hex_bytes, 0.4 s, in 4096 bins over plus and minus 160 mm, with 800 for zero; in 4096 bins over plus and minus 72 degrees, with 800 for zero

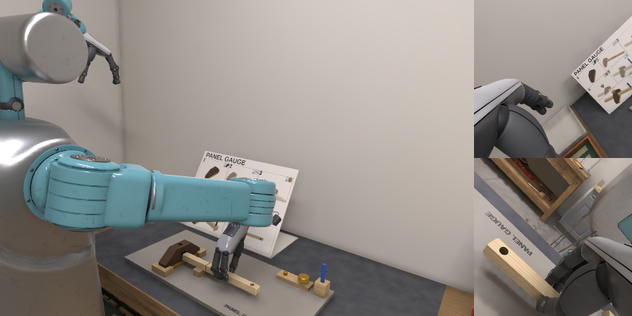R -5 501 803, -4 100 -1, -61 -3 -79, 12, tips 14 32 124, 20 59 126, 4 60 125. L -424 19 1078, 0 100 0, -61 0 -79, 96, tips 15 12 123, 21 -106 124, 4 -106 125. Base. Camera 553, 1 23 97, 100 -4 0

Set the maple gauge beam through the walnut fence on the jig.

6A97FC8197FF7FA800FF1800800800800800800800800800800800800800800800000800800800800800800800800800800800800
